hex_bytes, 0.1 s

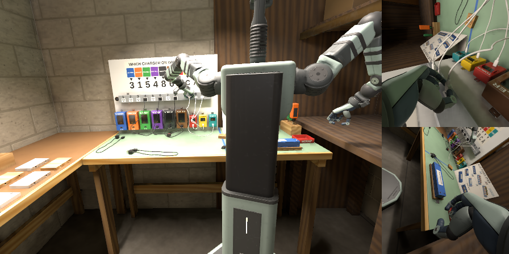R 732 273 944, 0 100 0, -68 0 74, 14, tips 14 21 90, 14 58 91, 5 37 62, -9 33 55. L -18 164 1508, -3 75 66, -99 -9 5, 6, tips 16 -25 91, 15 -50 92, 6 -38 53, -9 -37 47. Base. Camera 447, -1 25 97, 100 5 0

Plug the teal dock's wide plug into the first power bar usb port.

800800800800800800D2F8008008008008008008008008008008008008047F58037DE7F6817FFF800800800800800800800800800800800800800800800
